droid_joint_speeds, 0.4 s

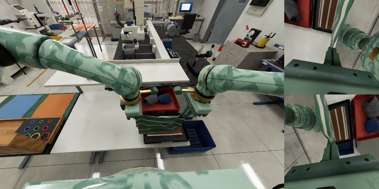R joints 92 61 -94 134 118 -97 11, 327 -214 301, 0 11 -99, 100 0 0, 2. L joints 110 16 -111 118 117 -73 28, 330 9 302, 0 -10 -99, -100 0 0, 2. Torso joints 451. Base. Head -3 48. Camera 112 -4 686, 67 -3 -74, -5 -100 0

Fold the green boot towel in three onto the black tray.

[-0.04, 0.29, 0.02, 0.04, 0.01, -0.01, -0.24, 1.00, -0.02, -0.25, 0.04, -0.15, 0.02, 0.01, 0.10, 1.00, 0.000, 0.000, 0.000, 0.000, 0.00, 0.00]
